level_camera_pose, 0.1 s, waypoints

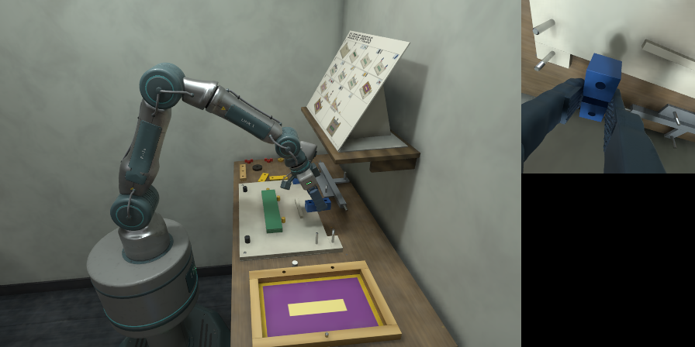R 162 584 861, 42 91 6, -13 -1 99, 29. Base. Camera 1491, -3 48 88, 100 6 0
R541646465542591506487499599029 B500500500

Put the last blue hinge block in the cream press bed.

R543649442542591503494500600020
